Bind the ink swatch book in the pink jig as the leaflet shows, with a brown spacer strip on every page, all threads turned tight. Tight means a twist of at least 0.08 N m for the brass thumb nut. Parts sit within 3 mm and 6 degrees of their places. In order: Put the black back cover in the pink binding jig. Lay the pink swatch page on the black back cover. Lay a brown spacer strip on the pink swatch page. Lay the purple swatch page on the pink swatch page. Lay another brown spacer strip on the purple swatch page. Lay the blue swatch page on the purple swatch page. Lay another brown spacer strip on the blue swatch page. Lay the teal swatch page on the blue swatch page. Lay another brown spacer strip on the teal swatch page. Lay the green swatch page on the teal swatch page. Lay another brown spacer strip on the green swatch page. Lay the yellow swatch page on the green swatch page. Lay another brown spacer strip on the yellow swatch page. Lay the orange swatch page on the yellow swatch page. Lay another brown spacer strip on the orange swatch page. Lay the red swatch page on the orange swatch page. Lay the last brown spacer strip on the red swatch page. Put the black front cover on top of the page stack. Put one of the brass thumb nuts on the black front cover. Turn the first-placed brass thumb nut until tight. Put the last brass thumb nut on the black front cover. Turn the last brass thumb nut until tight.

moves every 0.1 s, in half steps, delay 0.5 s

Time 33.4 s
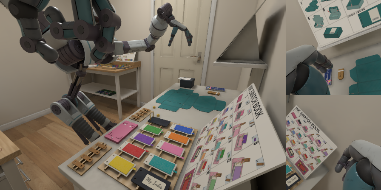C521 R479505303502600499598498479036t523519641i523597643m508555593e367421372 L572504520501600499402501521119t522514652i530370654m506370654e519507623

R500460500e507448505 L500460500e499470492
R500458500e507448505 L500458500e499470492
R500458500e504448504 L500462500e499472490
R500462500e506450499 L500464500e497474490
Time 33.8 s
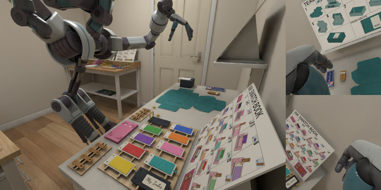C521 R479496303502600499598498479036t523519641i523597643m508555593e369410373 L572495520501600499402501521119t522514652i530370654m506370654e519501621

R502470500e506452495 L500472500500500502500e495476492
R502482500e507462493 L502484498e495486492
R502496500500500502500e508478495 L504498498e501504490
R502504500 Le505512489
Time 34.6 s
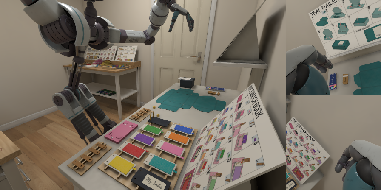C521 R479482303501600499598499479036t523519641i523597643m508555593e372389374 L572481520500600499402501521119t522514652i530370654m506370654e518490618

L498498500 B499498496
B497492487
B494485476
L495496492502500500500 B491478465
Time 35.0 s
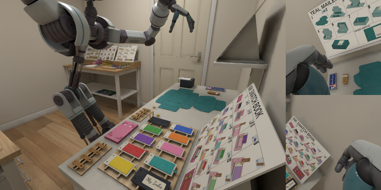C521 R479483303500600499598499479036t523519641i523597643m508555593e373389373 L573482520500600499402500521119t522514652i530370654m506370654e519492617

B488473455
B486469449
B486466445
B486466445
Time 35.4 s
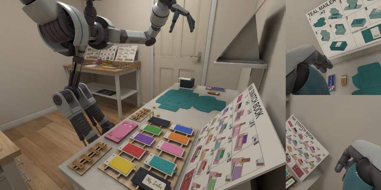C521 R474482301500600499597500477036t523519641i523597643m508555593e370389373 L573482515500600499403500523119t522514652i530370654m506370654e520492614

B486468446
B487471451
B489474457
B491479467
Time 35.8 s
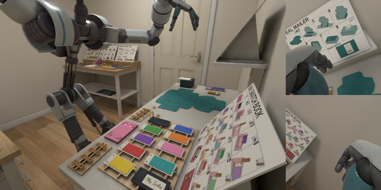C521 R439483281500600499593499464036t523519641i523597643m508555593e349389368 L565482481500600500407500536119t522514652i530370654m506370654e527491589

B494486477
B497494489
hold
hold
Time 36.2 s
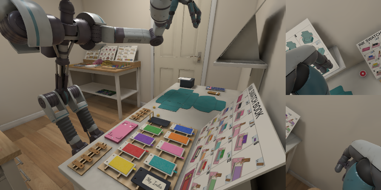C521 R397483265501600499587499450036t523519641i523597643m508555593e320389365 L552482444500600500413500549119t522514652i530370654m506370654e531491556

hold
hold
hold
hold
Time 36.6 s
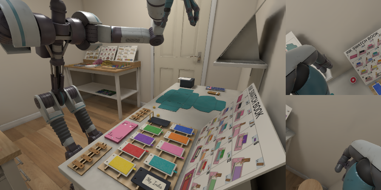C521 R380483261501600499584499446036t523519641i523597643m508555593e307389366 L545481430501600500416500554119t522514652i530370654m506370654e531491540

hold
hold
hold
R502502502
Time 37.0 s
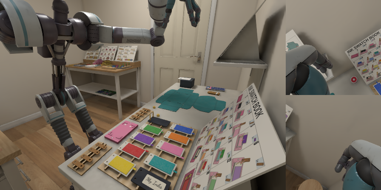C521 R382482262500600499584499446036t523519641i523597643m508555593e308389366 L547482432500600500416500554119t522514652i530370654m506370654e531491541

R502510502500498498500
R504518504501496494500
R511528509501494490500e479520486
R517538514501492488500e474526482
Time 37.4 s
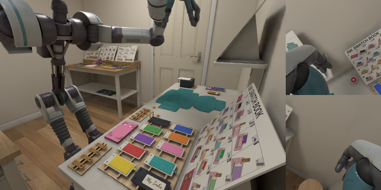C521 R382482262500600499584499446036t523519641i523597643m508555593e307389366 L547482431500600500416500554119t522514652i530370654m506370654e531491541

R524546522501490486500e468534477
R533552525502488482500e459546472
R539558530502486480500e456554466
R546564536500486478500e454562462
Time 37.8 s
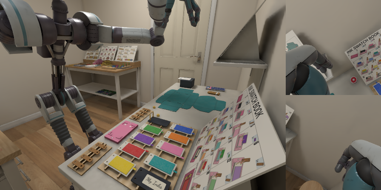C521 R383485263503600500585497447036t523519641i523597643m508555593e306390365 L546482431500600500416500554119t522514652i530370654m506370654e531491541

R552564543500486476500e452568461
R559564550499486474500e454576458
R566562556499486474500e457582456
R573560563500486476500e463588453
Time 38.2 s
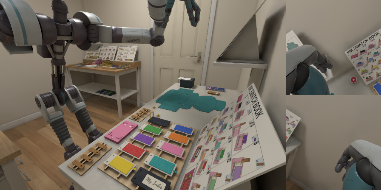C521 R389495267514599501588488454036t523519641i523597643m508555593e299397360 L547482431500600500416500554119t522514652i530370654m506370654e531491541

R577554569500488476500e467590453
R580550577500488478500e473592452
R579544583500486480500e481594452
R577538587500486482500e489592453
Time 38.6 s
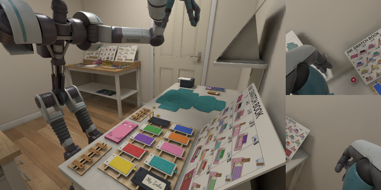C521 R402508277531595503589472464036t523519641i523597643m508555593e290411352 L546482431500600500416500554119t522514652i530370654m506370654e531491541

R575530587500488484500e495588454
R571524589501486486500e504584455
R565520590501486488500e508580459
R557516587499486490500e511574465
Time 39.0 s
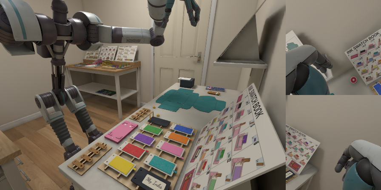C521 R419519292545589506586458472036t523519641i523597643m508555593e284429342 L546481431500600500416500554119t522514652i530370654m506370654e531491541

R550508581499488490500e513564469
R541506574499488492500e515554472
R535504567499488494500
R526504556500490496500
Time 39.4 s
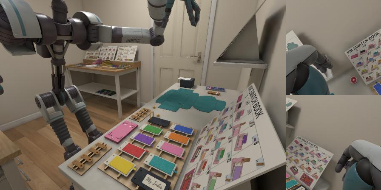C521 R435525311554584511584449481036t523519641i523597643m508555593e283447332 L546481431500600500416500554119t522514652i530370654m506370654e531491541

R518500542500492496500
R513500529
R508500515
R503500506500498500500
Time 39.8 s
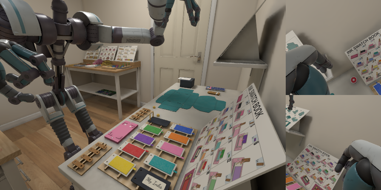C521 R445527327557581515582444488036t523519641i523597643m508555593e286461325 L546481431500600500416500554119t522514652i530370654m506370654e531491541

hold
hold
hold
hold
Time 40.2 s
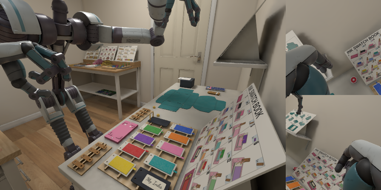C521 R449527336558580517581442492036t523519641i523597643m508555593e288468322 L546481431500600500416500554119t522514652i530370654m506370654e531491541

R500502500
R504504498
R508508495
R512510495498502500500
R517514492
R521516492498502502500
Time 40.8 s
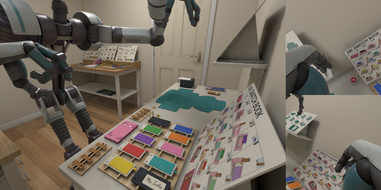C521 R449528336558580518581442493036t523519641i523597643m508555593e288467322 L546482431500600500416500554119t522514652i530370654m506370654e531491541

R523522490498502502500
R527526491496502502500e526540481
R533528493496500502500e526546477
R535532492496500504500
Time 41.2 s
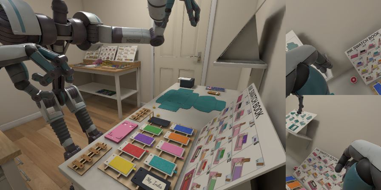C521 R450529335558580517581442493036t523519641i523597643m508555593e290470321 L546482431500600500416500554119t522514652i530370654m506370654e531491541

R539532492496500504500
R542542496496500504500
R548540499497498506500
R551544505495498507500
